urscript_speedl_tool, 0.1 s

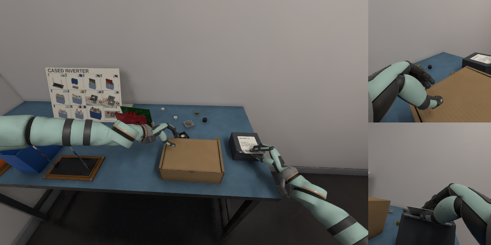R 275 479 346, -66 46 59, 17 -68 72, 0, tips 13 32 105, 18 42 105, 3 47 105. L -40 430 370, 62 78 -7, -27 14 -95, 28, tips 13 -18 104, 17 -58 105, 3 -59 105. Base. Camera 569, -1 67 74, 100 1 0

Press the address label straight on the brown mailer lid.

speedl(in_tool([0.040, 0.084, -0.022, 0.00, 0.00, 0.00]), a=5) # right
rq_move(254) # right
set_thumb([0.005, 0.018, -0.005]) # right
set_index([0.001, -0.013, -0.004]) # right
set_middle([0.000, 0.000, 0.000]) # right
speedl(in_tool([0.000, 0.000, 0.000, 0.00, 0.00, 0.00]), a=5) # left
rq_move(192) # left
set_thumb([0.000, -0.022, 0.000]) # left
set_index([0.000, 0.015, 0.000]) # left
set_middle([0.000, 0.015, 0.000]) # left
set_base([0.000, 0.000, 0.00])
